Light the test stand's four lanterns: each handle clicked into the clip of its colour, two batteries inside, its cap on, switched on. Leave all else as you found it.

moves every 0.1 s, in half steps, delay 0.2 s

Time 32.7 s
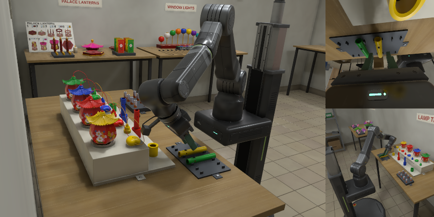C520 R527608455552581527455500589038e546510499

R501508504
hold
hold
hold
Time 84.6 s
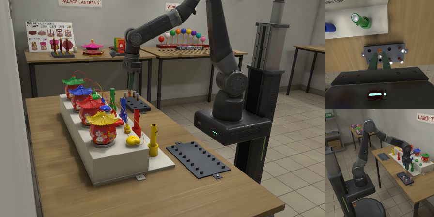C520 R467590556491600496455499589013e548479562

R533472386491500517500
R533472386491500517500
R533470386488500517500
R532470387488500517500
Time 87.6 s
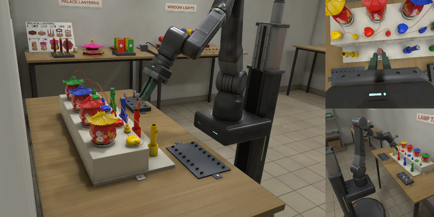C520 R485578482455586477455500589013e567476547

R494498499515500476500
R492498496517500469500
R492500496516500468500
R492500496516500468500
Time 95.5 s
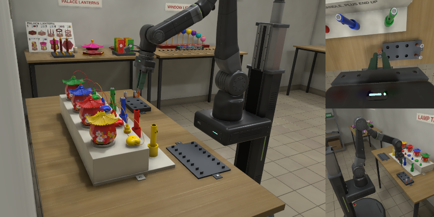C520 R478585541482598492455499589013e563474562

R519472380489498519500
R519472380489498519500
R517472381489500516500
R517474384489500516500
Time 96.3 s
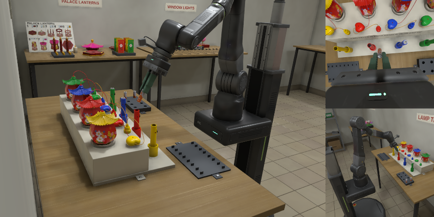C520 R486574488458588479455500589013e569475552

R501508489
R500506497
R501504502
hold
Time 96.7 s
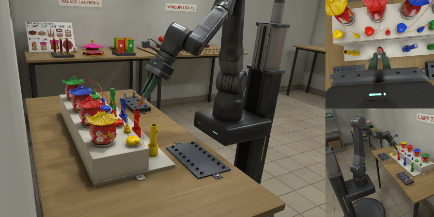C520 R486575482455587478455500589013e568475549

hold
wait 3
R498498504
hold
hold
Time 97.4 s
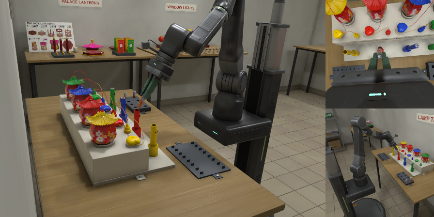C520 R486576482455587478455500589013e568476549

R501500502
hold
R501500502498500501508
R497504500497498502500
R494508499498498504500
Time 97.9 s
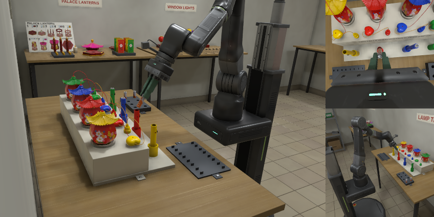C520 R486576482455586477455500589013e568475549

R493510498
R496510498498500501500
R501504502498500501508
R504500505502500499500
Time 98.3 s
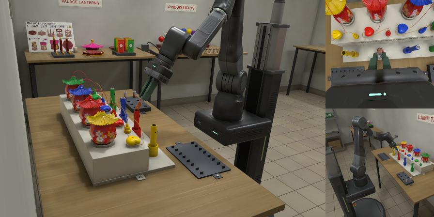C520 R485578482454585476454500589013e567476548

R500498503506502488500
R494498499513502475500
R492498496517500469500
R492498496517498469500
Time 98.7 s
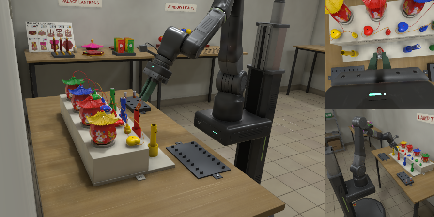C520 R485578482461590480455500589013e565477546

R492498496517500469500
R492500496516500468500
R491504495516500468500
R492504496514500472500
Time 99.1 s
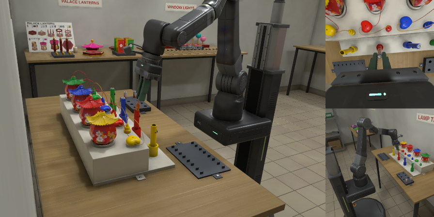C520 R483578481484598492454500589013e557481539

R496502498509500483500
hold
hold
hold
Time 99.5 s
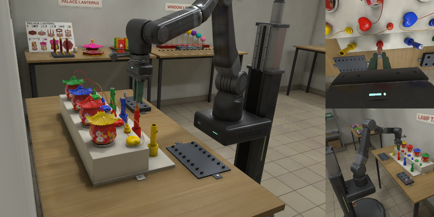C520 R481579480498600499454500589013e550485533

hold
R498510501
R498522501
R498528501
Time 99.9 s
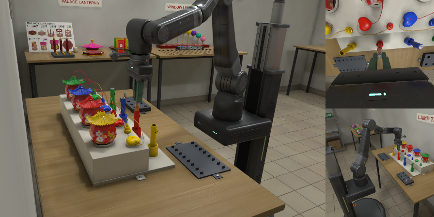C520 R481579480498600498454500589013e550485533

R500526500498500501511
R501520502
R501512502
R501504502
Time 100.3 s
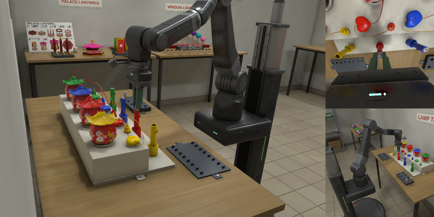C520 R481586480498600498454501589013e548487532

hold
hold
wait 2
R501492504
R499486508
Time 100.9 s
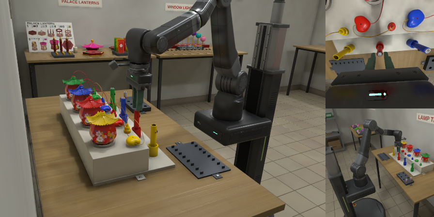C520 R481586480498600498454501589024e548487531

R495482526
R490484546
R483490573
R478498595
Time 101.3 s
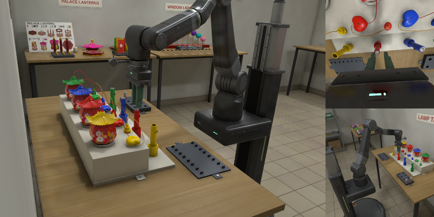C520 R480583485498600498454501589024e549485535

R474506611502500499500
R473510616
R473512616
R473510616
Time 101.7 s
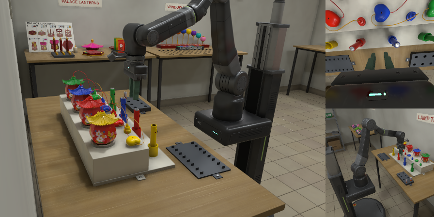C520 R474585508499600498454501589024e548482545

R473512616
R473512619502500499500
R472510618
R473512616
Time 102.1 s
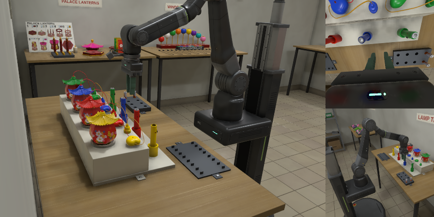C520 R469587530499600498454501589024e547481551

R473512616503500500500
R473512616
R472512615
R474512611
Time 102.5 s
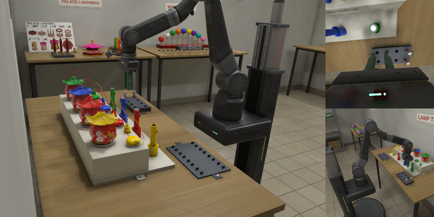C520 R463590558500600499454501589024e541481562

R479514594
R484518575
R490520546
R495518524
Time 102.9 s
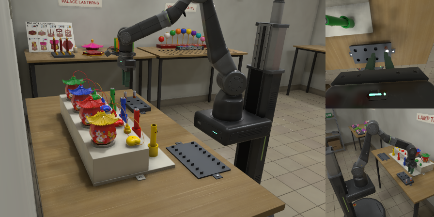C520 R458594579500600499454501589024e535484569

R499514508502500499500
R501508502
R502502499
hold
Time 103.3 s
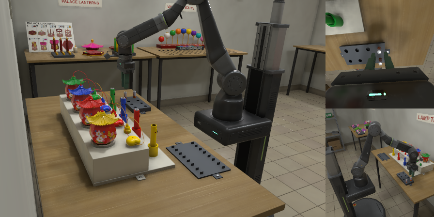C520 R457597583500600500454501589024e532485570

hold
hold
hold
R505498496
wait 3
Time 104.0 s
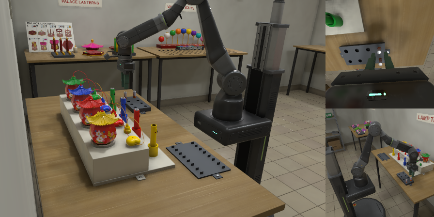C520 R457597582500600500454500589024e532485570

R503512500
R503526500
R502532499
R502530499501500502476
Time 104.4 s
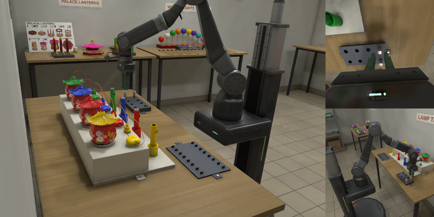C520 R458599582500600500454500589024e532486570

R503518500
R503506500
hold
hold
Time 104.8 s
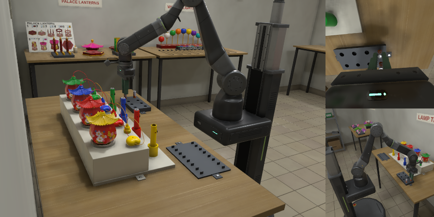C520 R457604582500600500454500589013e528487570

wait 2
R502494499
R502486499
R505472496
R507458490498500501500
R514450469497500502500
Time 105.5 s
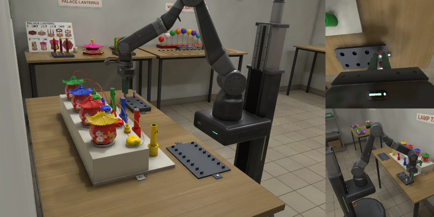C520 R457603582500600500454500589013e529487570

R521452446496500505500
R530460421496500508500
R537470401495500509500
R543476389493500510500
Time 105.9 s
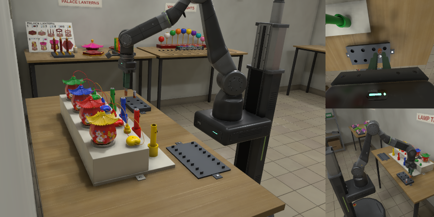C520 R460593574497600498454500589013e540481566

R543478386494500512500
R542480384493500513500
R542480384491500512500
R542480384491500512500
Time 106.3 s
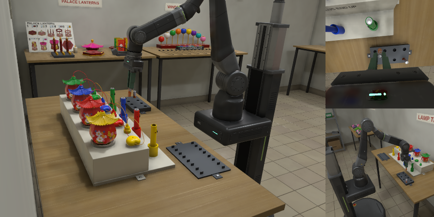C520 R469588549488599495455499589013e553477561

R542480384493500510500
R543480386493500510500
R541480386491500512500
R541478386493498513500
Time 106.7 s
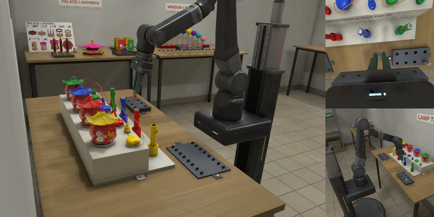C520 R477584524479597490455500589013e562475557

R542480384494498512500
R542480384491500512500
R541480386491500512500
R541478386491500512500
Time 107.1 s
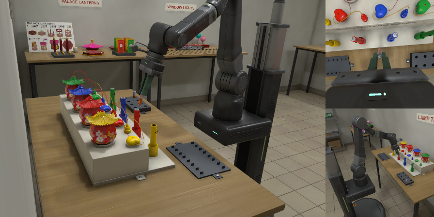C520 R485580502472595486454499589013e566475553

R542478384493500510500
R541480386494500512500
R539482390494500512500
R536488402493498510500
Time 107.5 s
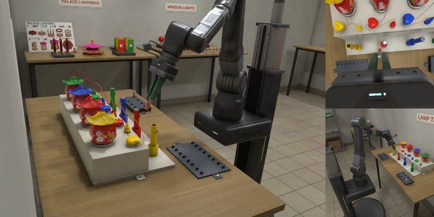C520 R495575473462591481455500589013e569477543

R530494421493498508500
R519502450494500505500
R509508473497500502500
R503510490
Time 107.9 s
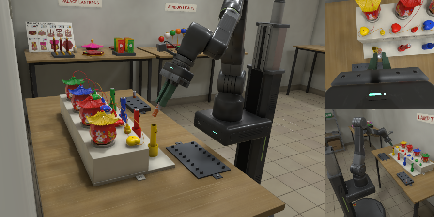C520 R501573455456587478455500589013e570479536

R500508500
hold
hold
hold
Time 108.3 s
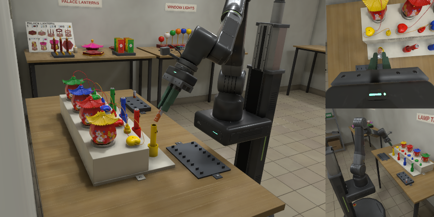C520 R502575451455587477455500589013e570480533

hold
hold
R499498506
hold
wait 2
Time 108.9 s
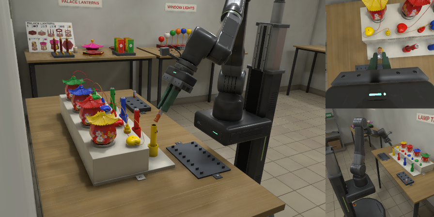C520 R502575451456587477454500589013e570480533

R496504501498500501508
R494510499497498502500
R494510499
R496506501
R500504503
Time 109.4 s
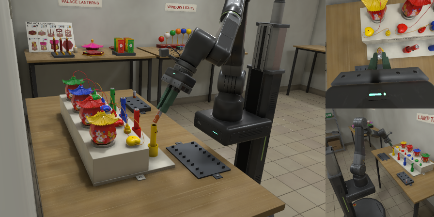C520 R501577451455586476454501589013e569481532

R504500505500500497508
R500496503507500487500
R493496500515502476500
R492498496517502469500
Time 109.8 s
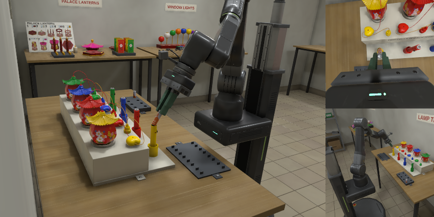C520 R501578451456586476454501589013e569481532

R492500496516500468500
R490500497516500468500
R490500497517500469500
R492502496515498471500
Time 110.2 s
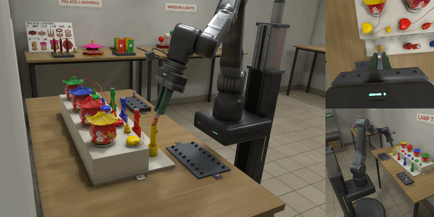C520 R499578450477597487454501589013e561486525

R490504497514498472500
R494502499508500481500
hold
hold
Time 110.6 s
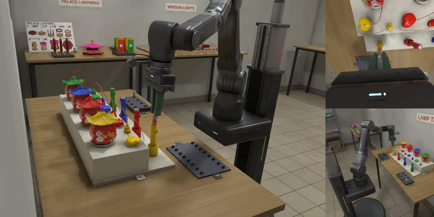C520 R497579449499600498454501589013e554492518

hold
R498510501
R498522501
R498528501
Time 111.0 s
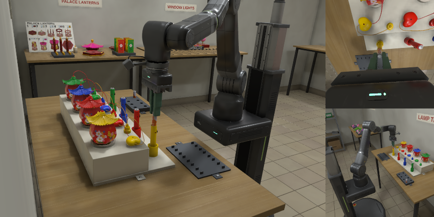C520 R497579449500600498454502589013e554492517

R498528501500500500511
R498520501
R500512503
hold
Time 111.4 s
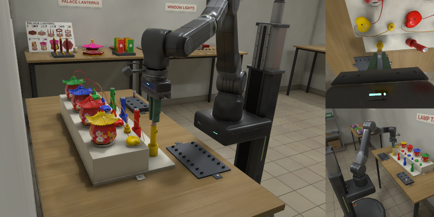C520 R496584449500600499454501589013e553494516

hold
hold
hold
hold
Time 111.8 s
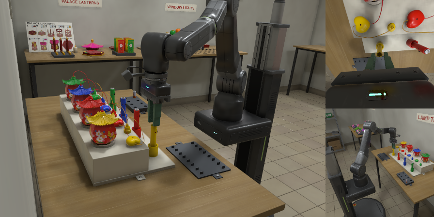C520 R496586449500600499454501589024e552494515

R501492504
R500484510
R495480529
R489480554
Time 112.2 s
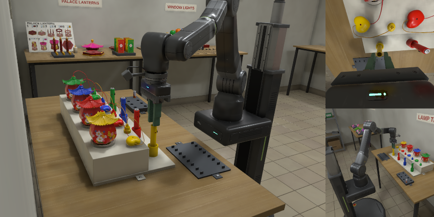C520 R496586449500600499454501589024e552494516

R482488585
R477498608
R474504621
R475506625501500502500
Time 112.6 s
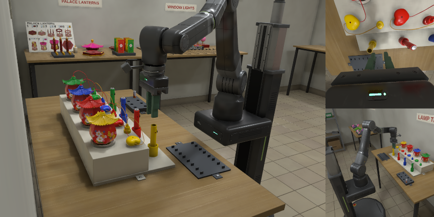C520 R493583463500600498454501589024e553487527

R475508625
R475508625
R473510626
R473510626
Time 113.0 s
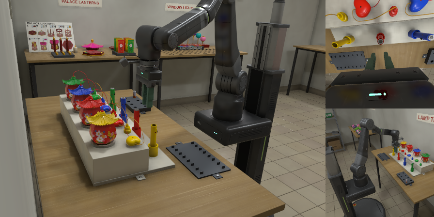C520 R489584486499600498454501589024e554482537

R475508625
R475508625
R475508625503500500500
R474508624
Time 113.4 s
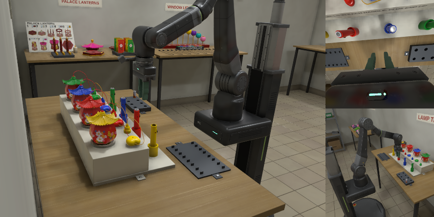C520 R483587517500600498454501589024e554478551

R472510625
R472510625
R472508625
R474508624
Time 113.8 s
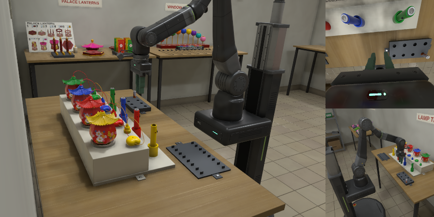C520 R477589544500600499454501589024e552478560

R474510624
R474510621
R476514607503500500500
R480516589
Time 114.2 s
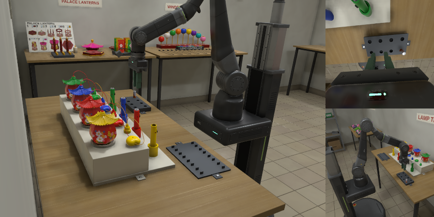C520 R472591571500600499454501589024e547479568

R487520558
R494518532
R497514512
R500510503
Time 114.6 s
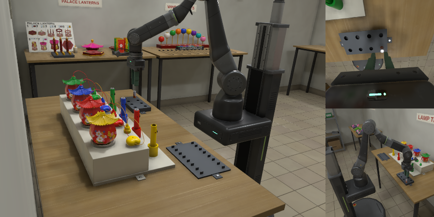C520 R469595587500600499454501589024e542481572

hold
hold
hold
hold
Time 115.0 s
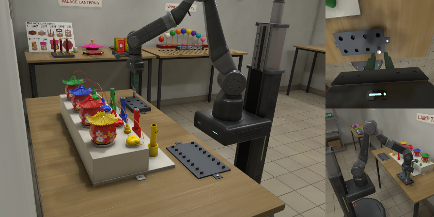C520 R468597588500600500454500589024e540481573

hold
R502498496
hold
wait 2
R503514500
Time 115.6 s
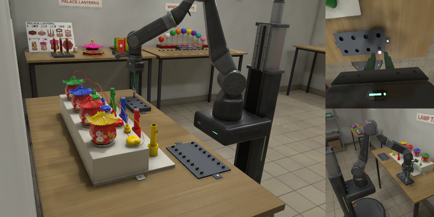C520 R468597588500600500454500589024e540481572

R503528500
R502532499
R502528499500500500476
R502518499
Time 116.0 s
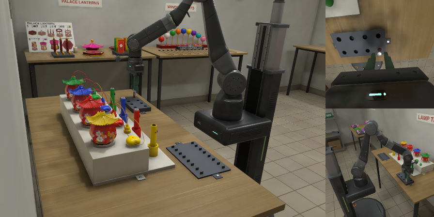C520 R468602588500600500454500589024e537483572

R503508500
hold
hold
hold
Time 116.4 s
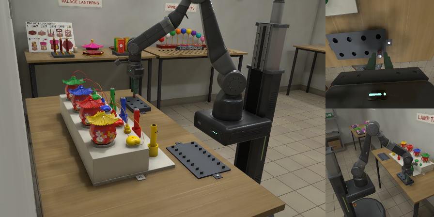C520 R468605588500600500454500589013e535484572

R502498499
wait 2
R502492499
R502484499
R504470495
R506458488
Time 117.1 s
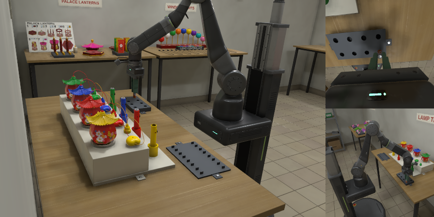C520 R468604588500600500454500589013e536483572

R512452466498500504500
R517452444496500505500
R524460416496500508500
R528470395493500510500
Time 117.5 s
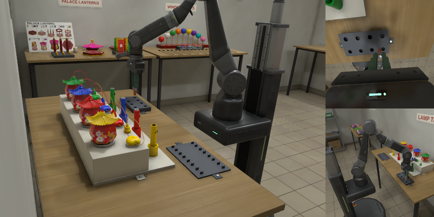C520 R470595583498600499454500589013e542480571

R532478384493500510500
R534480380493500510500
R533480379493500513500
R533480379493500513500
